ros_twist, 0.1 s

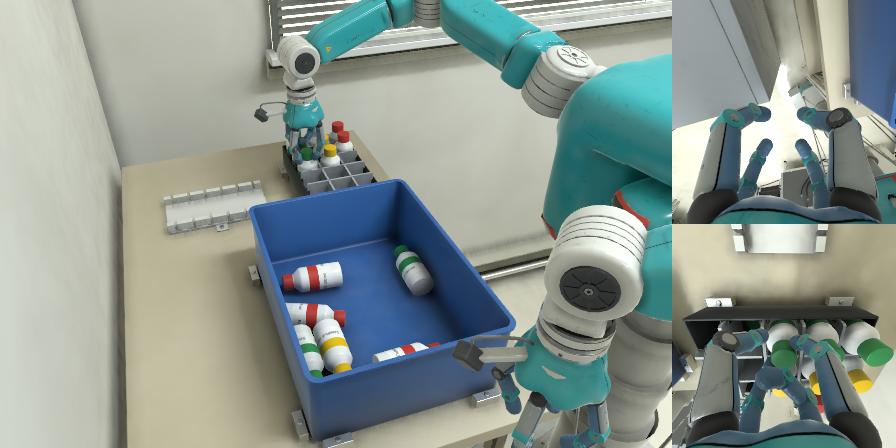R 353 -637 106, -5 -2 -100, -84 -54 5, 1, tips 0 -31 123, 18 0 127, 0 -17 79, -19 0 127. L 482 123 201, -1 1 -100, 27 -96 -1, 43, tips 0 28 123, 28 0 123, 0 -28 123, -28 0 123. Base. Camera 818 296 693, -40 -69 -60, -86 50 -1

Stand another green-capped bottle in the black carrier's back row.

right_twist: {linear: {x: 0.000, y: 0.000, z: 0.000}, angular: {x: 0.00, y: 0.00, z: 0.00}}
right_gripper: {position: 0.001}
right_thumb: {thumb_x: 0.000, thumb_y: 0.000, thumb_z: 0.000}
right_index: {index_x: 0.066, index_y: 0.000, index_z: 0.013}
right_middle: {middle_x: 0.000, middle_y: 0.000, middle_z: 0.000}
right_ring: {ring_x: -0.070, ring_y: 0.000, ring_z: 0.014}
left_twist: {linear: {x: 0.000, y: 0.000, z: 0.000}, angular: {x: 0.00, y: 0.00, z: 0.00}}
left_gripper: {position: 0.042}
left_thumb: {thumb_x: 0.000, thumb_y: 0.000, thumb_z: 0.000}
left_index: {index_x: 0.000, index_y: 0.000, index_z: 0.000}
left_middle: {middle_x: 0.000, middle_y: 0.000, middle_z: 0.000}
left_ring: {ring_x: 0.000, ring_y: 0.000, ring_z: 0.000}
cmd_vel: {linear: {x: 0.000, y: 0.000}, angular: {z: 0.00}}
